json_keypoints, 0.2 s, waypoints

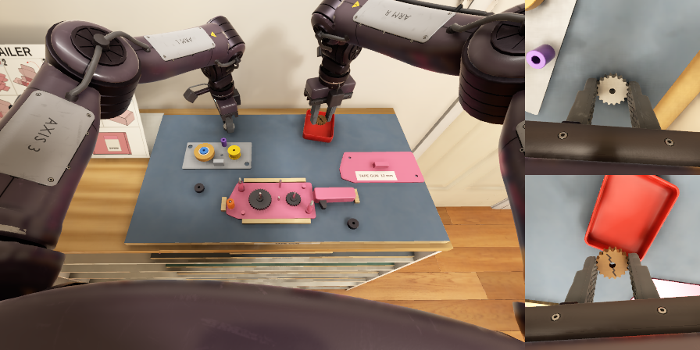R 633 -106 105, -1 0 -100, 36 -93 -1, 34. L 650 170 33, 0 0 -100, 88 47 0, 33. Base. Camera 127 7 584, 53 5 -85, 10 -99 0
{"right": {"points": [634.4, -106.2, 224.7, 623.7, -80.7, 104.8, 642.9, -130.9, 104.5]}, "left": {"points": [650.3, 170.8, 152.6, 673.9, 182.8, 32.6, 626.7, 157.9, 32.7]}, "base": [0.0, 0.0, 0.000]}

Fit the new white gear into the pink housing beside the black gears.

{"right": {"points": [645.8, -108.0, 208.1, 641.7, -86.3, 88.1, 650.9, -129.7, 88.2]}, "left": {"points": [650.2, 170.5, 151.5, 669.4, 180.3, 31.5, 630.5, 160.1, 31.6]}, "base": [0.1, 0.1, 0.000]}
